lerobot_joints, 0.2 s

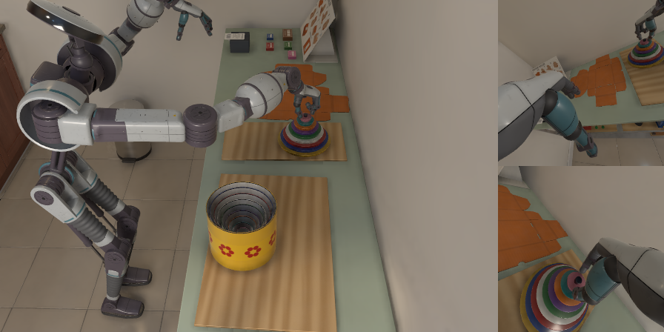R joints 106 -2 -86 52 66 -56 30, 912 250 164, 0 1 -100, 87 48 0, 23, tips 21 28 153, 23 88 155, 8 54 93. L joints 1 65 64 135 71 -109 37, 404 554 370, 0 0 -100, -92 -38 0, 119, tips 21 14 152, 30 -130 154, 6 -130 154. Torso joints 491. Base. Camera 796 -1473 1373, -6 75 -66, 100 6 -2
{"right_j1.pos": 105.7, "right_j2.pos": -2.0, "right_j3.pos": -85.7, "right_j4.pos": 51.7, "right_j5.pos": 65.6, "right_j6.pos": -56.5, "right_j7.pos": 29.9, "right_grip.pos": 19, "right_thumb_x.pos": 21.2, "right_thumb_y.pos": 28.2, "right_thumb_z.pos": 153.0, "right_index_x.pos": 22.5, "right_index_y.pos": 88.2, "right_index_z.pos": 155.1, "right_middle_x.pos": 8.4, "right_middle_y.pos": 54.2, "right_middle_z.pos": 93.0, "left_j1.pos": 1.1, "left_j2.pos": 65.3, "left_j3.pos": 64.1, "left_j4.pos": 134.6, "left_j5.pos": 71.2, "left_j6.pos": -108.8, "left_j7.pos": 36.8, "left_grip.pos": 100, "left_thumb_x.pos": 21.4, "left_thumb_y.pos": 13.5, "left_thumb_z.pos": 151.9, "left_index_x.pos": 29.9, "left_index_y.pos": -129.6, "left_index_z.pos": 153.6, "left_middle_x.pos": 5.8, "left_middle_y.pos": -130.1, "left_middle_z.pos": 154.5, "t1.pos": 490.7, "forward.pos": 0.0, "left.pos": 0.0, "turn_left.pos": 0.0}

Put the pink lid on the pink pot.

{"right_j1.pos": 105.4, "right_j2.pos": -2.0, "right_j3.pos": -85.7, "right_j4.pos": 51.6, "right_j5.pos": 65.4, "right_j6.pos": -56.3, "right_j7.pos": 29.9, "right_grip.pos": 19, "right_thumb_x.pos": 20.6, "right_thumb_y.pos": 28.1, "right_thumb_z.pos": 153.1, "right_index_x.pos": 22.7, "right_index_y.pos": 88.1, "right_index_z.pos": 155.0, "right_middle_x.pos": 8.4, "right_middle_y.pos": 54.3, "right_middle_z.pos": 92.8, "left_j1.pos": 1.1, "left_j2.pos": 65.3, "left_j3.pos": 64.1, "left_j4.pos": 134.6, "left_j5.pos": 71.2, "left_j6.pos": -108.8, "left_j7.pos": 36.9, "left_grip.pos": 100, "left_thumb_x.pos": 21.4, "left_thumb_y.pos": 13.5, "left_thumb_z.pos": 151.9, "left_index_x.pos": 29.9, "left_index_y.pos": -129.6, "left_index_z.pos": 153.6, "left_middle_x.pos": 5.8, "left_middle_y.pos": -130.1, "left_middle_z.pos": 154.5, "t1.pos": 490.7, "forward.pos": 0.0, "left.pos": 0.1, "turn_left.pos": 0.0}
